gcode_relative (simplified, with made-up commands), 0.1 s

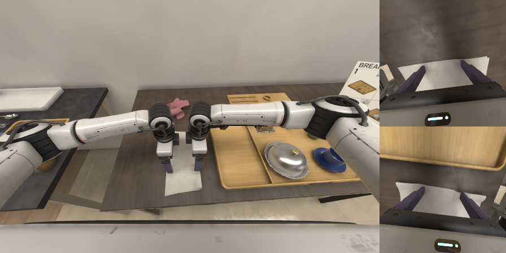R 397 -30 838, -1 0 -100, -100 -2 1, 116. L 389 84 839, 0 0 -100, 100 3 0, 116. Base. Head 0 52. Camera 145 0 1362, 62 0 -78, 0 -100 0

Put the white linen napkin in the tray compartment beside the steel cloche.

T1 G91 G1 X0.0 Y-0.1 Z-4.4
T2 G91 G1 X-0.2 Y-0.2 Z-3.6
